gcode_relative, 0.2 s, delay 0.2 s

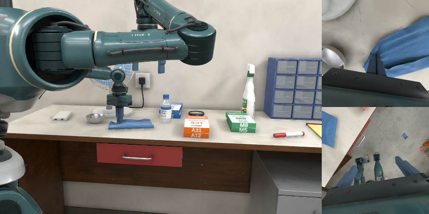R 380 -172 395, 0 0 -100, 0 -100 0, 110. L 535 179 124, 0 -1 -100, 30 -95 0, 2. Base. Camera -247 -827 469, 71 67 -22, 69 -72 1

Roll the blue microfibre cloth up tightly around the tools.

T2 G91 G1 X0.2 Y2.1 Z2.8 A0.0 B0.0 C-1.7 S3.4
